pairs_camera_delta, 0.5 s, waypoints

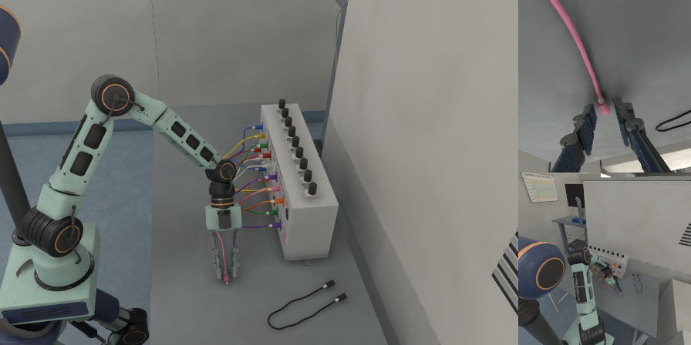R -92 274 1357, 5 99 10, 99 -6 16, 29. Base. Camera 1972, 5 -77 -64

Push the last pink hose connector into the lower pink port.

position x=+0 y=+4 z=+4 rotation rx=+0.1 ry=+0.0 rz=-0.1 grip=-10 | base forward=+0 left=+0 turn_left=+0.0
